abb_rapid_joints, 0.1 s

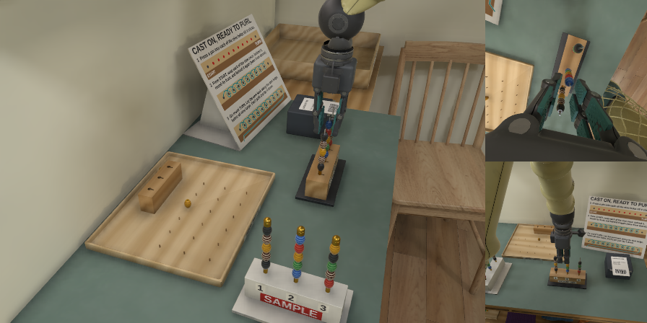R joints 153 13 -3 119 -18 -34 -89, 632 -321 973, 0 0 -100, -100 -9 0, 26. Torso joints 602. Base. Camera 454 513 1443, 35 -75 -57, -91 -42 0
MoveAbsJ [152.7,13.1,-3.3,118.9,-18.4,-33.9,-88.9], vmax, fine, tool0;
g_MoveTo 26.1;
Set_torso [602.2];
Set_base [0.0,0.0,0.0];

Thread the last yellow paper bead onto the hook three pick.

MoveAbsJ [153.3,13.1,-3.3,118.9,-18.4,-34.5,-89.0], vmax, fine, tool0;
Set_base [0.0,0.1,0.0];
